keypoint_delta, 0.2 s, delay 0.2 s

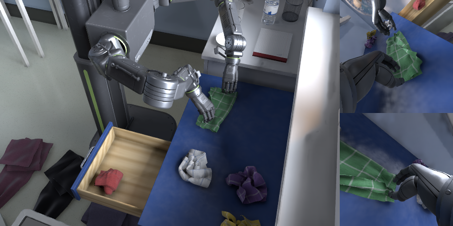R 113 1059 867, 0 100 0, 78 0 -63, 26, tips 13 20 104, 18 58 105, 4 59 106, -10 59 102, -23 61 91. L 215 1079 1035, 0 100 0, 23 0 97, 25, tips 13 -21 104, 18 -58 106, 3 -58 106, -11 -58 103, -23 -60 92. Base. Camera 1217, -2 77 64, 100 3 0

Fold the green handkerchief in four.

R499523501497500501504500495t500500500i500500500m500500500r500500500l500500500 L499516500503501505501501496t500500500i500500500m500501500r500500500l500500500 B500500500
